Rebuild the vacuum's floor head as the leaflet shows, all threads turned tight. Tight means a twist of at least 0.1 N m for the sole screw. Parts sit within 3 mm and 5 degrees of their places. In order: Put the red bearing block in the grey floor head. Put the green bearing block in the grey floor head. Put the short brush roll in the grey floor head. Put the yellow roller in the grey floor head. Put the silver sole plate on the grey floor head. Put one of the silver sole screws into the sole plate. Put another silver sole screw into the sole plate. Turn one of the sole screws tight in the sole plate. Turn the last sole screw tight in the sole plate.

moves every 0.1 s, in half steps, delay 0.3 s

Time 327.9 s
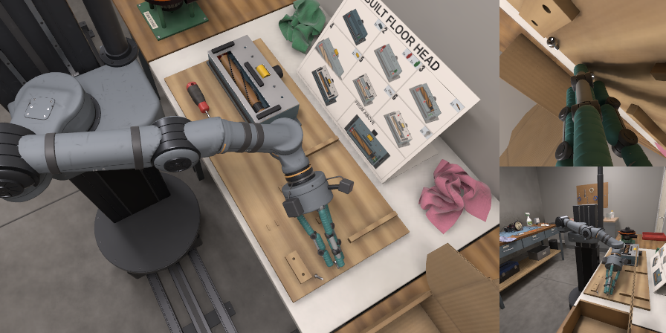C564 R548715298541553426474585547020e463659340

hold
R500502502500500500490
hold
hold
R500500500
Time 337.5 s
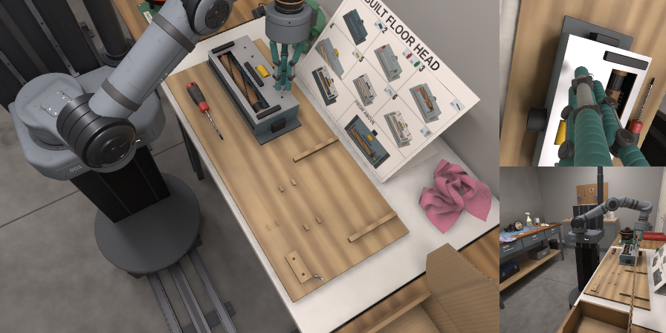C564 R520692404500597474499474403013e478612383

R496508502500502502490
R496514504500502504500
R498514502
R502510496
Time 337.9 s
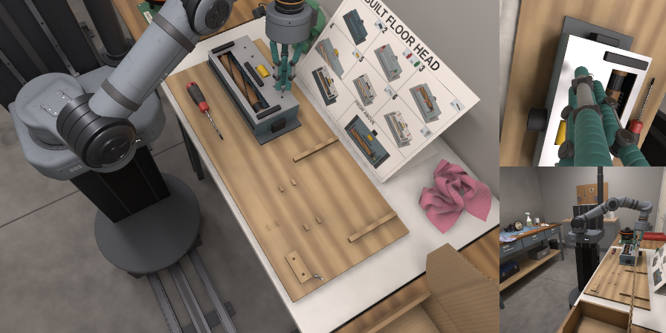C564 R520692404500597474499474403013e478612383

R502510492
R504512492
R502514496
R500512502
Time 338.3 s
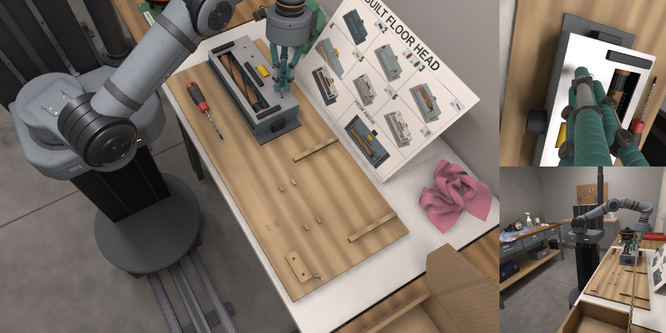C564 R520695405498597474499474403013e479613384

hold
R500502502
R500502492496502502491
hold
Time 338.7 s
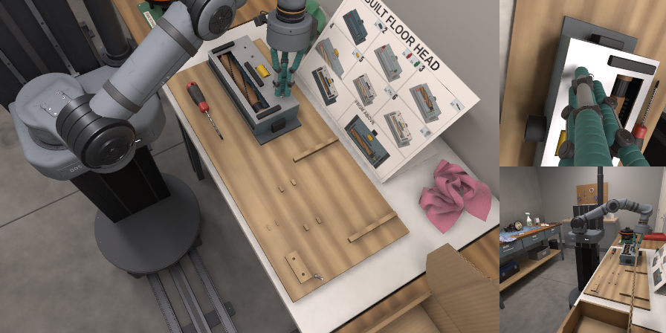C564 R520697404498597474499474403013e480615383

hold
hold
R500496498
R500488500
